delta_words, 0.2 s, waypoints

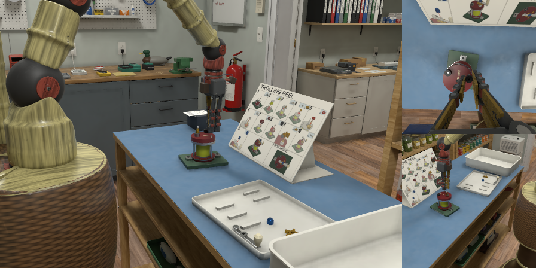R 46 403 1371, -1 100 0, 51 0 -86, 16. Camera 553, 1 30 95, 100 -2 0

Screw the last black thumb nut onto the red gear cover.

R down 13 tipaway 0 close 7
